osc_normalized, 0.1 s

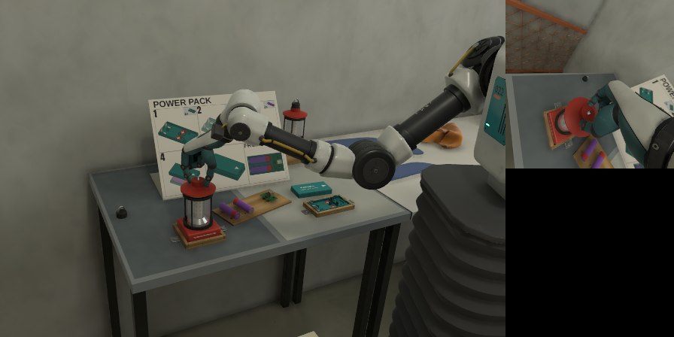R 656 -214 160, 2 -1 -100, 94 -34 3, 16, tips 15 24 124, 15 66 126, 6 45 63, -10 43 56, -22 41 51. Base. Camera 543 804 658, -2 -91 -41, -100 0 4

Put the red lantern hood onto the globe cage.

[0.000, 0.000, 0.000, 0.000, 0.000, 0.000, 0.98, 0.000, 0.000, 0.000, 0.000, 0.000, 0.000, 0.000, 0.000, 0.000, 0.000, 0.000, 0.000, 0.000, 0.000, 0.000, 0.000, 0.000, 0.000]
